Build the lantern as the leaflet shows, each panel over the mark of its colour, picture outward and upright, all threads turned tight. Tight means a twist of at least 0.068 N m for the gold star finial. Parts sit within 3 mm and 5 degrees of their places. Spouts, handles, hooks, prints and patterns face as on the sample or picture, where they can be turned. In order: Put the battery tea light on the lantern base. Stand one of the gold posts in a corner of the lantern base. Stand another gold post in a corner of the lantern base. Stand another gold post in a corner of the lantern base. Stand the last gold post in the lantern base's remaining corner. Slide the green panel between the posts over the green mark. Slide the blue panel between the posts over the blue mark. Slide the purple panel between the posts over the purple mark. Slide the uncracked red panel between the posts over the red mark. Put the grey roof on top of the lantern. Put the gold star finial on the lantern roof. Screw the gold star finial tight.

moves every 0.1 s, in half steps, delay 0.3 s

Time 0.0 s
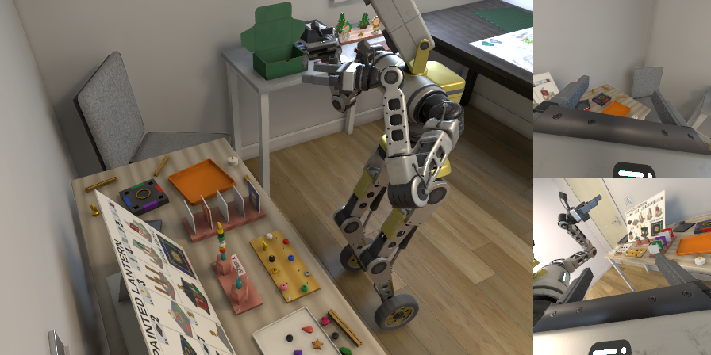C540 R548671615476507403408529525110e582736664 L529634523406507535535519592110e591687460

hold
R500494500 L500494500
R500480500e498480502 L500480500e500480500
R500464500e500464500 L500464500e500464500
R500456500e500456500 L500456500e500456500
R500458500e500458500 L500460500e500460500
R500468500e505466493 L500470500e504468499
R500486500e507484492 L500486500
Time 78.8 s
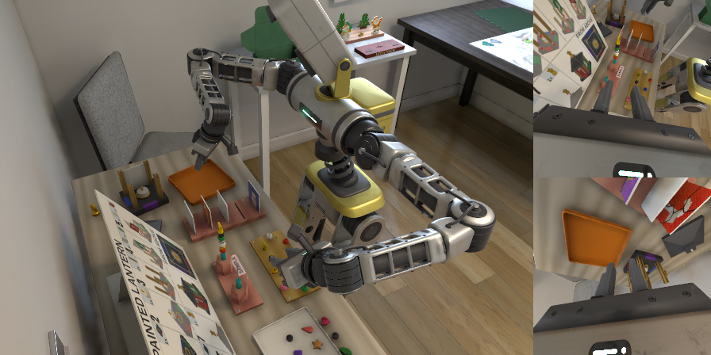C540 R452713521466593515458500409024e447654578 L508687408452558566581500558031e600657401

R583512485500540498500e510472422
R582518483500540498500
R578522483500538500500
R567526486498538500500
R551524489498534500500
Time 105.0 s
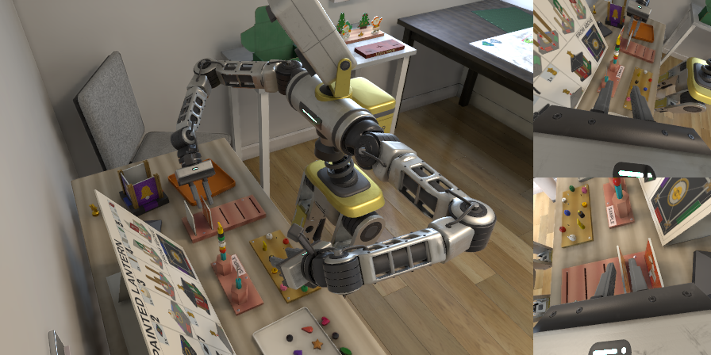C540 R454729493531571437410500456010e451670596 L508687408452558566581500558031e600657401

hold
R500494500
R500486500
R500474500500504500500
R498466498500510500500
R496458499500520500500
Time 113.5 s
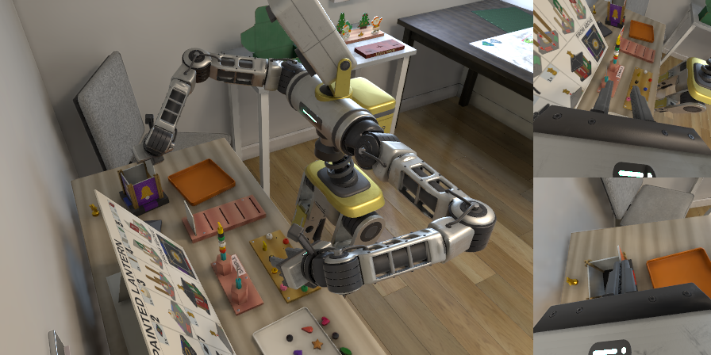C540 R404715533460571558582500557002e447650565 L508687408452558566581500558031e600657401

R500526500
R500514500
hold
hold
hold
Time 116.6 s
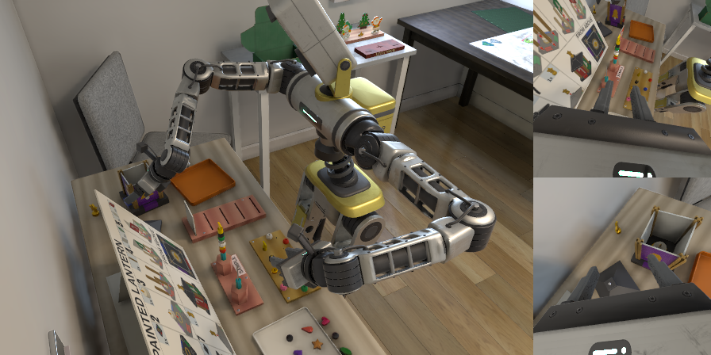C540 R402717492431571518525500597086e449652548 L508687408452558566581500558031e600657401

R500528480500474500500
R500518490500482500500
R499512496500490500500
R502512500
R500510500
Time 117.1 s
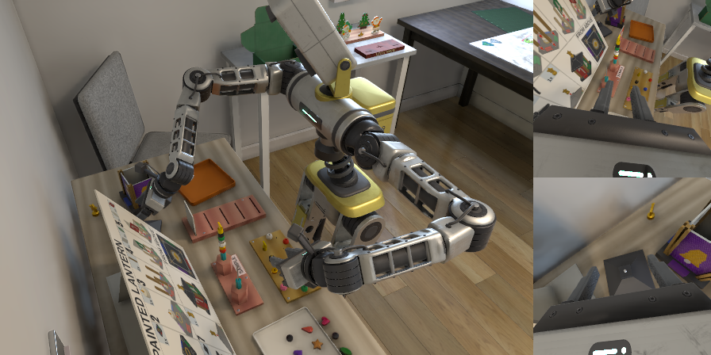C540 R402727482429571497495500600086e449656548 L508687408452558566581500558031e600657401

hold
R500502500
hold
hold
hold
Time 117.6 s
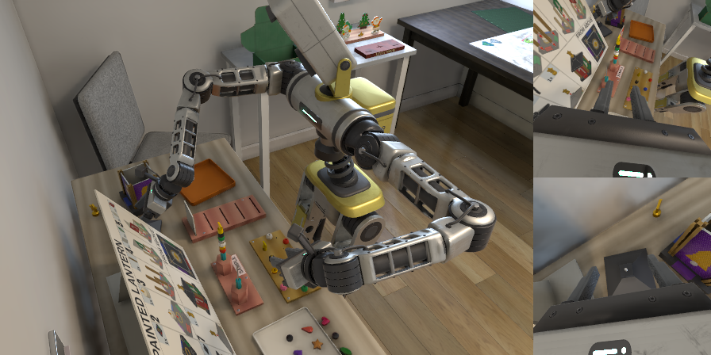C540 R402730482429571494492500600086e449657548 L508687408452558566581500558031e600657401

R500504500500500500460
R498512502500500500460
R496524503500500500470
R495532503e502512491
R494532501e502514491
R496528501
R498520500
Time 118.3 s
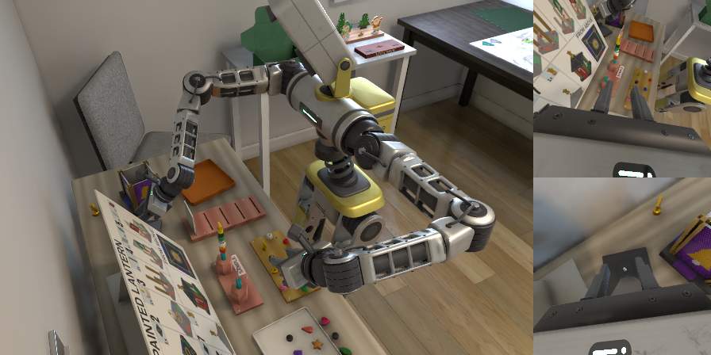C540 R402734483429571494492500600045e449660548 L508687408452558566581500558031e600657401

R500510500
hold
R500500500
R500500500498502498460
R500500500498502498460
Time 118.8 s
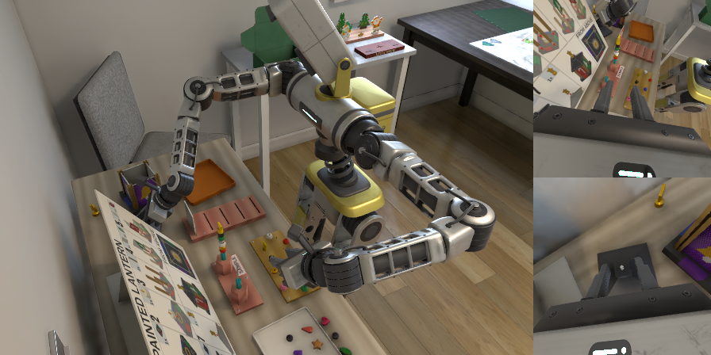C540 R401739483429571494492500600045e449663547 L508687408452558566581500558031e600657401

R500500500500500500474
hold
hold
hold
hold
hold
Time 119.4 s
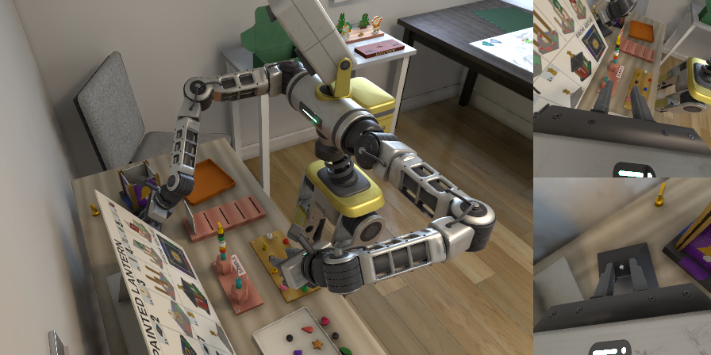C540 R401739483430571494493501600026e449663547 L508687408452558566581500558031e600657401

R498492500
R498480500500498500500
R500456502500494500500
R501434504500490500500
R496412511500486500500
R496400519500482500500e497428556
R494398530500480500500
R493404542502480500500
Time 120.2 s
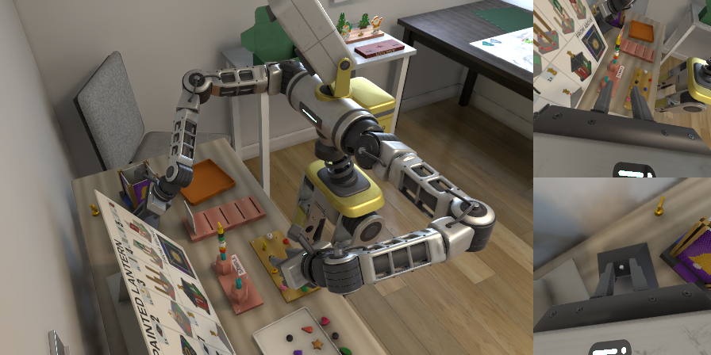C540 R401728483430571490487501599026e448654554 L508687408452558566581500558031e600657401

R490416559502480500500
R489428572500480500500
R487448584500480500500
R485468593500478500500e528494613
R485496595500478500500e531512608
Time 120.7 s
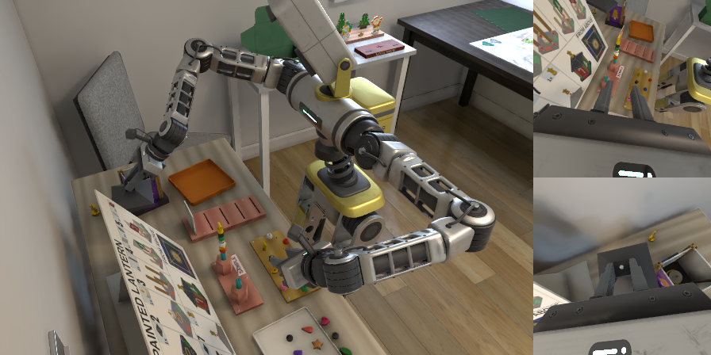C540 R399702495433571478468500595026e450639578 L508687408452558566581500558031e600657401

R488520586500480500500e527544597
R490540568502482500500
R492546549502482500500
R497536525500486500500
R498522511
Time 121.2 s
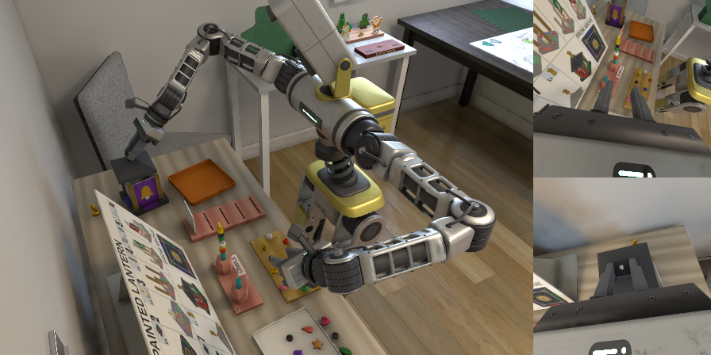C540 R395699520439571465450500587026e457645605 L508687408452558566581500558031e600657401

R498514502500498502500
R500512500
R502508500
hold
R500500500
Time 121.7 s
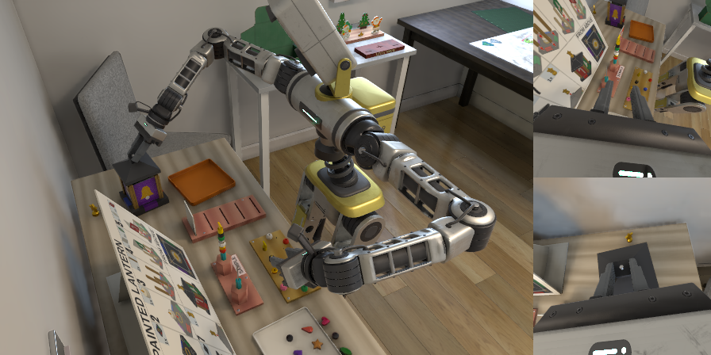C540 R395707524442571460443500582026e458649608 L508687408452558566581500558031e600657401

hold
hold
R500504500
R502506500500500498500
R502508500
R500512500
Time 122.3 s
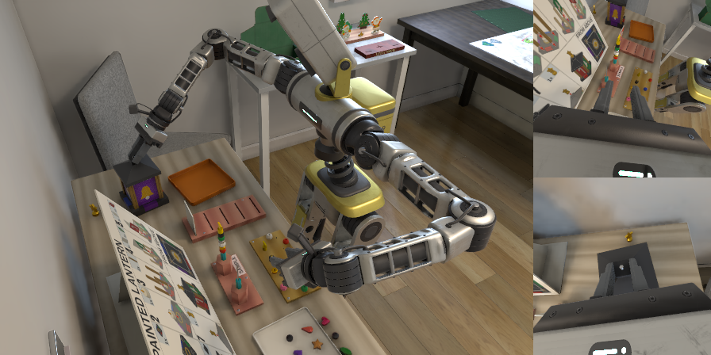C540 R395708525442571460443500582026e458649608 L508687408452558566581500558031e600657401

R500514500
R500512500
R500510500
R500508500e498516500
hold
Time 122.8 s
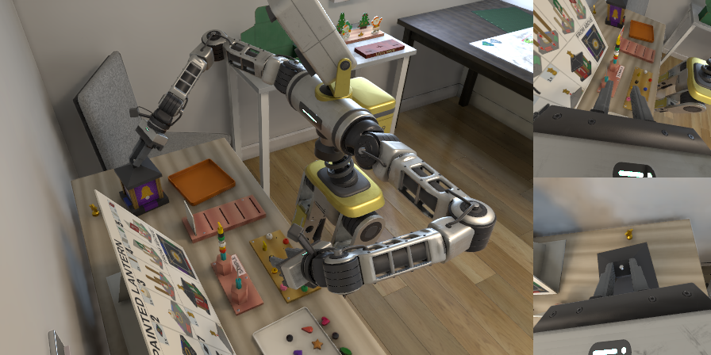C540 R395711524442571460443500582026e458650608 L508687408452558566581500558031e600657401

R500504502
hold
hold
R500500500500500500500
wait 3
R500500500500500500518
hold
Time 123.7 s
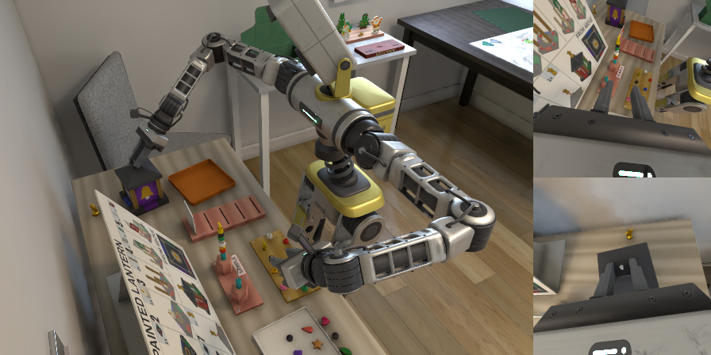C540 R395711524442571459443501582026e458652609 L508687408452558566581500558031e600657401

hold
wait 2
R500494502
R503486504
R503470504502504500500
R504456501502510500500
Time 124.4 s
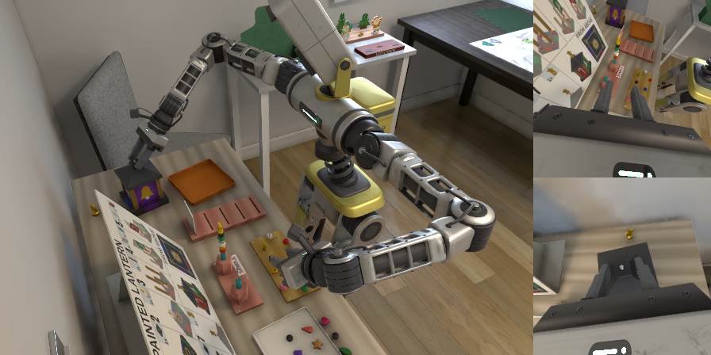C540 R395711524442571459443501582044e458652609 L508687408452558566581500558031e600657401

R503452493500518500500
R501456485500528500500
R500460480500536500500
R503464475500538500500e478468443
R504470471500538500500e478466433
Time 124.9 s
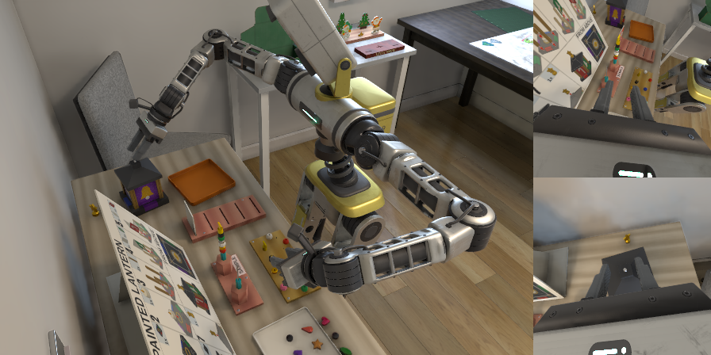C540 R396700524437571468454500589044e457648607 L508687408452558566581500558031e600657401

R503478467500540500500
R505484464500540500500
R506492462500538500500
R506498462500538500500
R505504466502536500500
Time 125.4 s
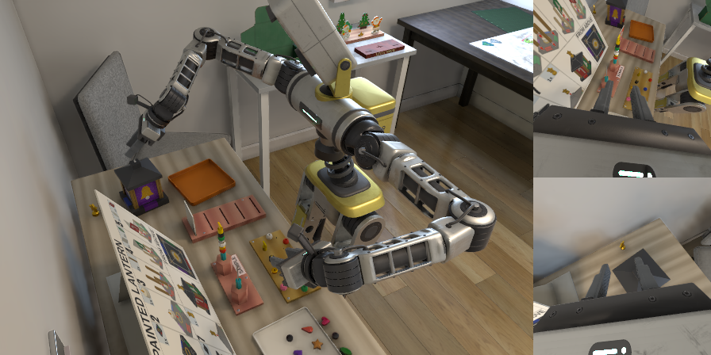C540 R397693515430571493490500600044e451641588 L508687408452558566581500558031e600657401

R505506474502528500500
R503506485500520500500
R501504496498510502500
hold
R500500500500500500500
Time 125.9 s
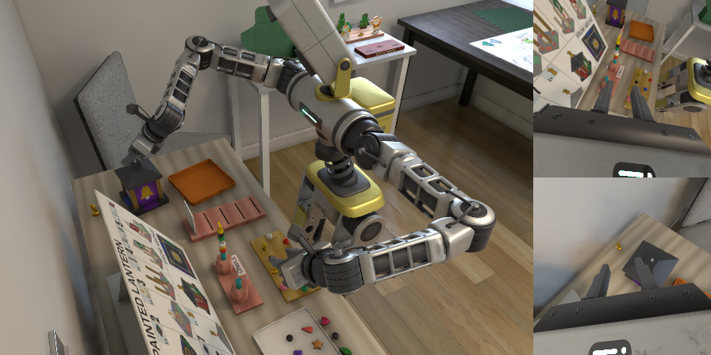C540 R398693507431571514520499598044e449640569 L508687408452558566581500558031e600657401

hold
hold
R500500502
R498500502 B500500502
R496500503 L502500500 B499500503
R497500505500502500500 L505500497 B499500504
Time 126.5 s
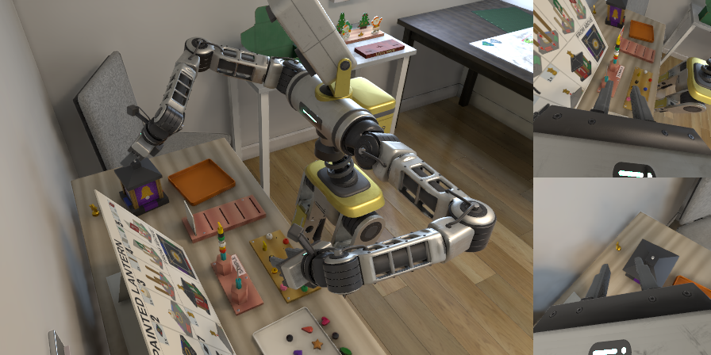C540 R398694507431571515521500598044e449641569 L508687408452558566581500558031e600657401

R499500506 L506500499498498500500 B499500506
R498500509 L504500499 B499500507
R496500511500502500500 L506500499 B499500508
R495500515500504500500 L505500497 B499500509
R493500516 L504500497500498500500 B498500511
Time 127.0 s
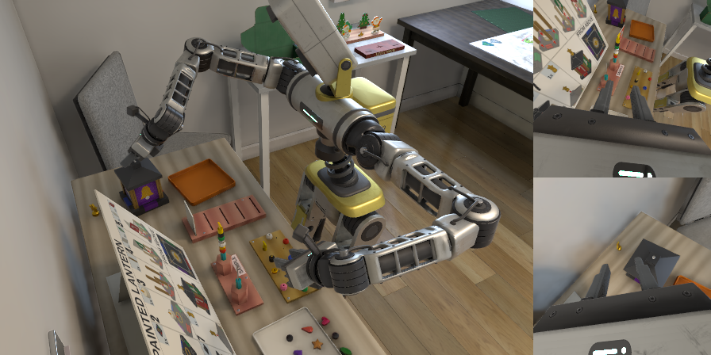C540 R398694506431571514520500598044e448641568 L511687407451558565580500560031e604654403

R494500518500504500500 L504500499 B498500512
R494500522500504500500 L506500499 B498500513
R493500524500504500500e501494514 L506500499 B497500514
R491500526500506500500 L504500499502498500500 B497500515
R492498528500506500500 L504500499 B497500516
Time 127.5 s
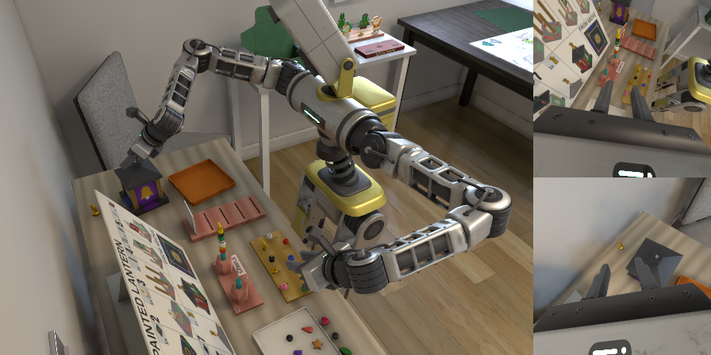C540 R398694505431571514519500598044e447641567 L518687406448558562577500564031e611651407

R490500531500506500500 L504500497 B497500517
R491500533500506500500 L504500497 B497500519
R491500535500506500500 L504500499 B497500520
R489500535500508500500 L504500501498498500500 B497500520
R486500540500508500500 B497500520
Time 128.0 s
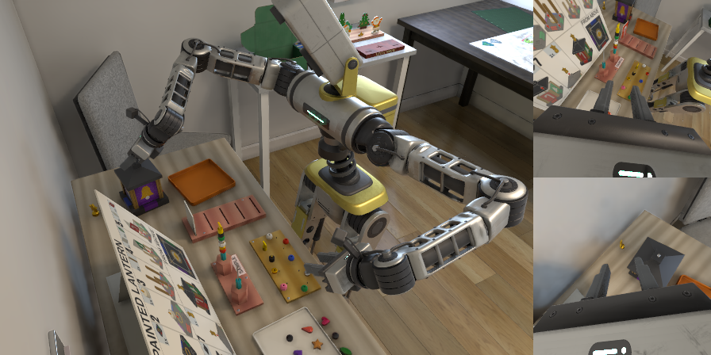C540 R398694503431571513518500598044e446640566 L528687404443558559572500570031e620649412

R487500544500508500500 L502500500500500500500 B496500521
R489500543502510500500 B496500522
R488500541502510500500 L504500499 B496500522
R487500544500508500500 L504500499 B496500523
R486500548500508500500e503498534 L502500500500498500500 B496500524
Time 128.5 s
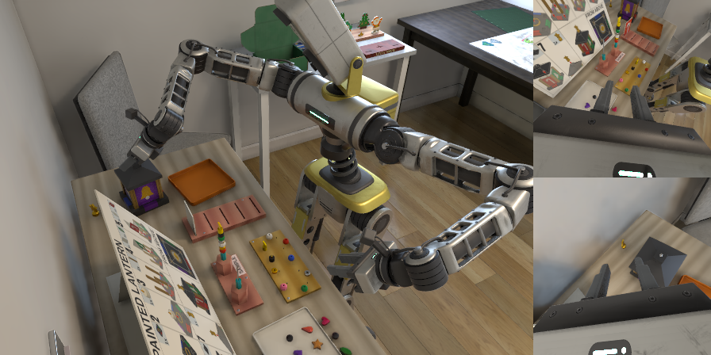C540 R399694502431571513518500598044e444641565 L540687403438558553566500576031e632648419

R486500548500510500500 L502500502 B496499524
R485500546500510500500 B496499524
R486500548500510500500 B496500524
R488498550500510500500 L502500500 B496500524
R488498548500510500500 B496500524
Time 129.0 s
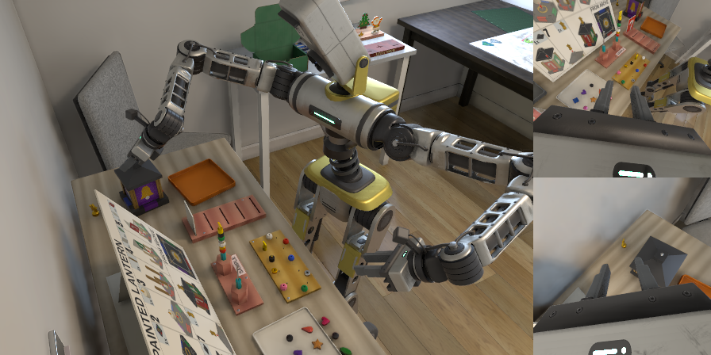C540 R399694502431571513518500598044e443642565 L554688403433558547558500582031e643646428

R486500550500510500500 B496500524
R484502550500510500500 B496500524
R486500550500510500500 B496500524
R486500548500510500500 B496500524
R486500548500510502500e505500532 B496500524
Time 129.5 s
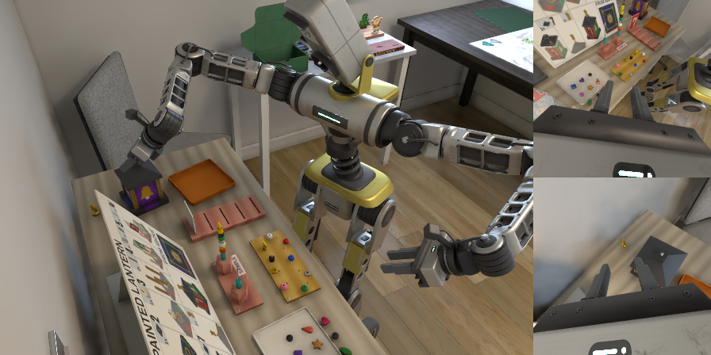C540 R399694501431571513518500598044e442644566 L568688404429558541550500587031e654646438

R486500550500510502500e505502534 B496500524
R486500550500510500500 L498500500 B496500523
R486500550500508498500 B496500522
R486500548500508500500 L496500499 B496500522
R487500546500510500500 B497500521
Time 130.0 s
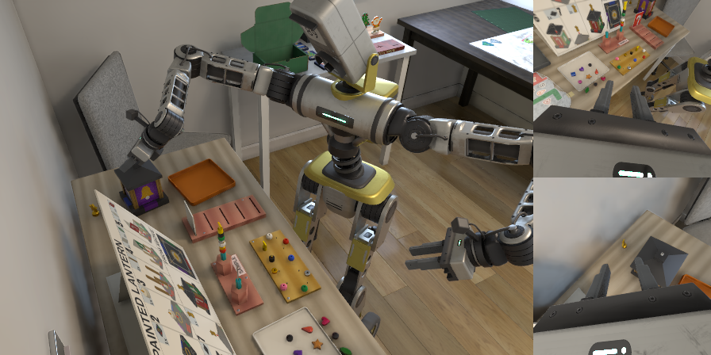C540 R399694501430571513518500598044e441646566 L581688407426558534542500591031e663646448

R489500545502510500500 L498500498500502500500 B497500520
R487500544502508500500 B497500519
R487500544500508500500 L498500500 B496500519
R488500541500508500500 L496500501 B497500518
R490500539500508500500 B497500517
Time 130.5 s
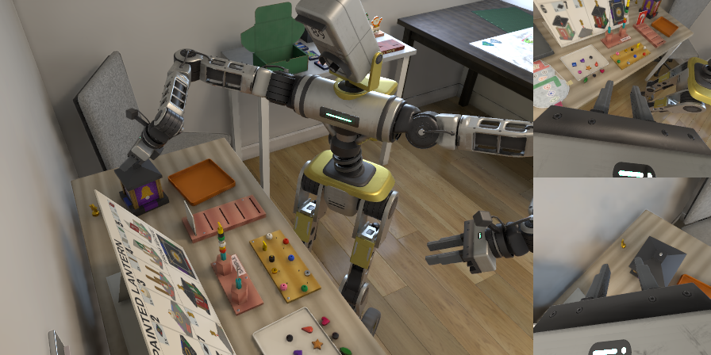C540 R399694502431571513518499598044e440650567 L591688410424558528535500594031e670648457

R489500537500508500500 L495500497 B497500516
R491500535500508502500 L496500499500502500500 B497500515
R491500535500506502500 L496500501 B498500514
R490500531500506500500 L496500499 B498500512
R492500528500506500500 L495500497 B498500511
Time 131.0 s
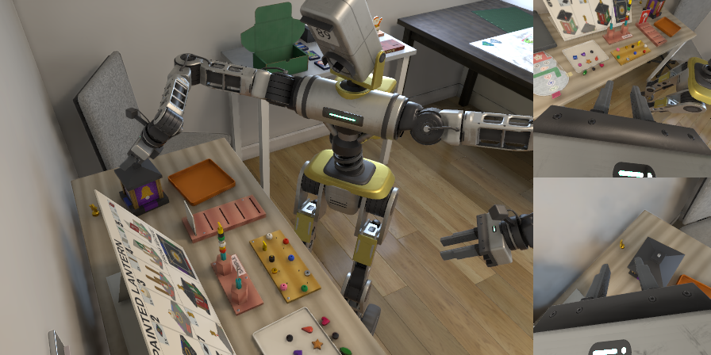C540 R399694504431571514519500598044e440654568 L599687413422558523529500596031e676649465

R494500528500506500500 L496500499500502500500 B498500510
R495500526500504500500 L496500499 B499500509
R494500522500504500500 L496500499 B499500508
R494500518500504500500 L496500499 B499500507
R495500517500504500500 L496500499 B499500505
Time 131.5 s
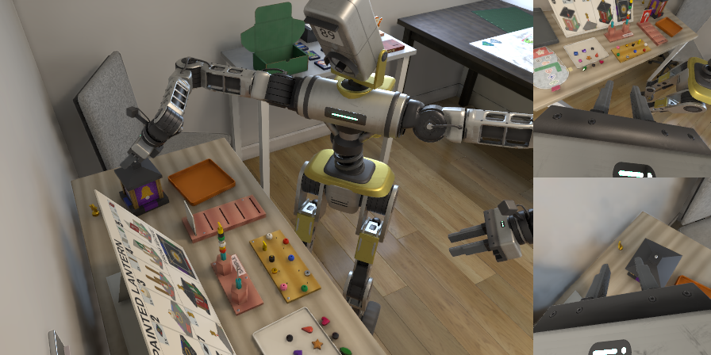C540 R398694505431571514520500598044e441657570 L604687416421558521526500597031e679651469

R497500515 L496500499500502500500 B499500504
R499500513500502500500 L493500497
R498500511
R498500509500502500500 L496500499500502500500
L496500499
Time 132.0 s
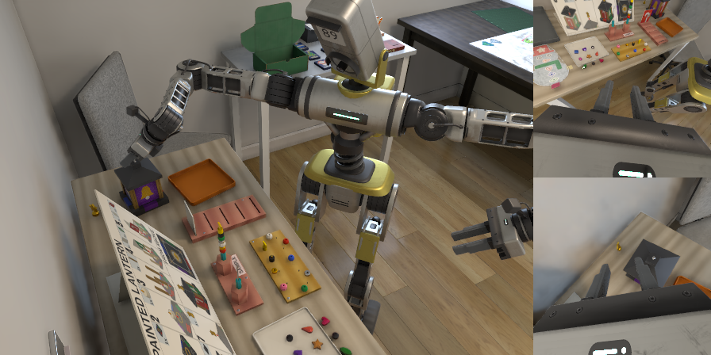C540 R398694507431571515521500598044e441659571 L606687416421558520525500597031e680654470

hold
R500500500
hold
hold
R488498501500502500500
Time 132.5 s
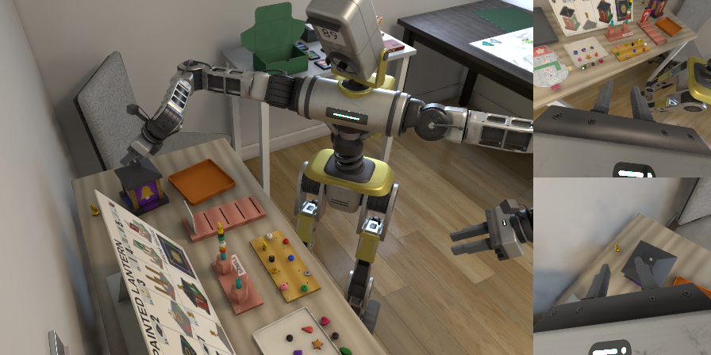C540 R398694509431571516522500598044e441660572 L605687416421558521526500597031e680656469

R473498499500504498500
R449500499499506496500
R426506499499508496500
R414522500497512495500
R410540501497514495500
R414560500497512495500
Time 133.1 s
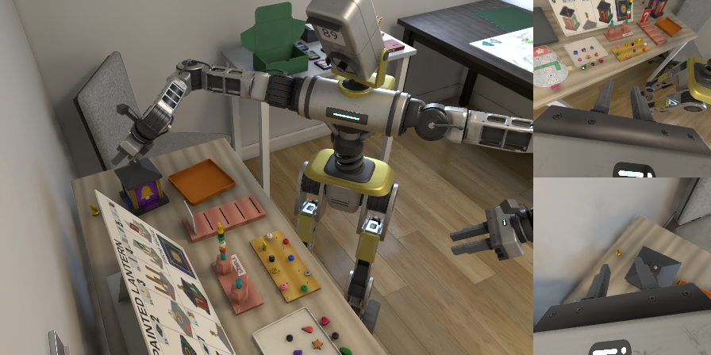C540 R387694508434573518526500596044e440658568 L605687416421558521526500597031e680656469

R424574500497512495500
R438586499497512495500
R453594500497512495500
R465592501497514495500
R476586501497514495500
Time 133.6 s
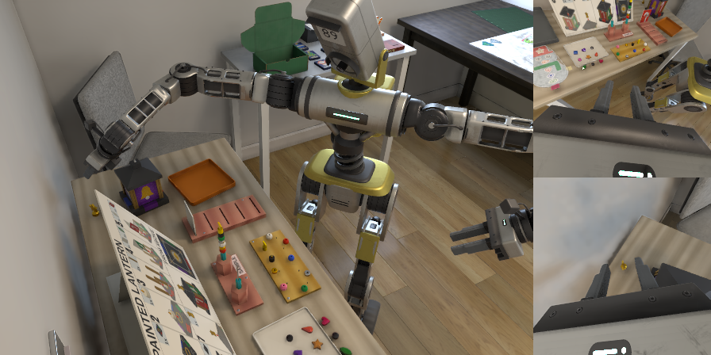C540 R365711509441577524538500592044e438656554 L605687416421558521526500597031e680656469

R485570499499512494500
R494554499499510496500
R498536500497506496500
R498520500498504498500
R498512500
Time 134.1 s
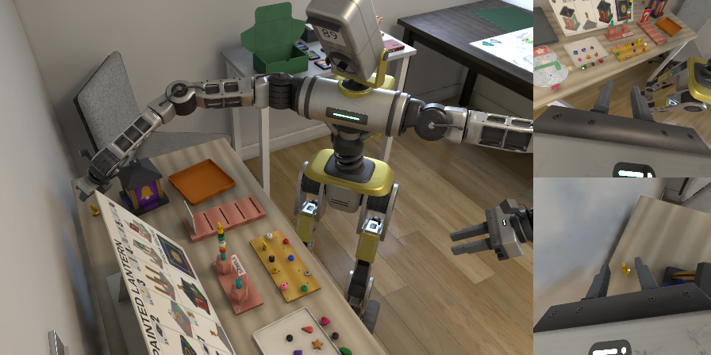C540 R359732509448580530549500587044e438664538 L605687416421558521526500597031e680656469

R500512500
R500508500
hold
hold
R498506500
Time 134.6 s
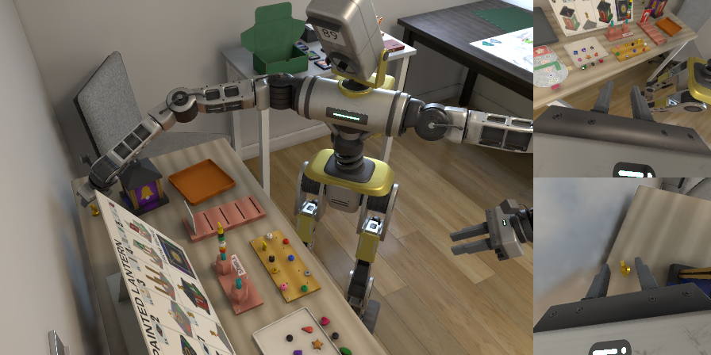C540 R359736509449581530551500586044e438666536 L605687416421558521526500597031e680656469

R498512500500498498500
R498522500500496498500
R498528500500494500500
R498530500
R500526500
R500518500
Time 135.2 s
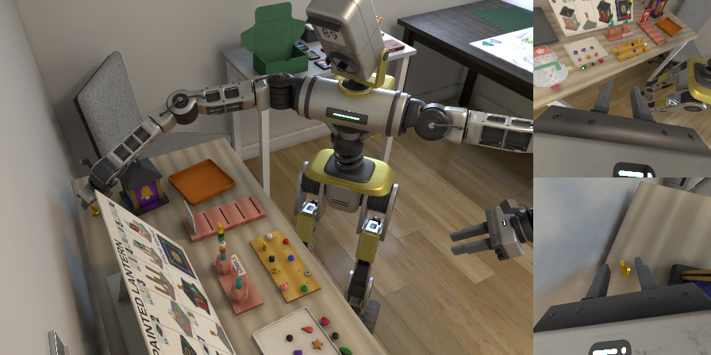C540 R358739509449581529549500587044e439669535 L605687416421558521526500597031e680656469

R500510500
hold
hold
R498500500500500500460
R498500500500500500460
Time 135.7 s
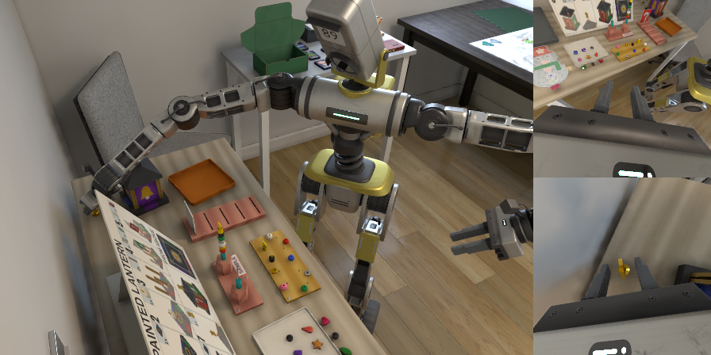C540 R358745509449581528548500588044e439671533 L605687416421558521526500597031e680656469

R500500500500500500477
hold
hold
hold
R500492500
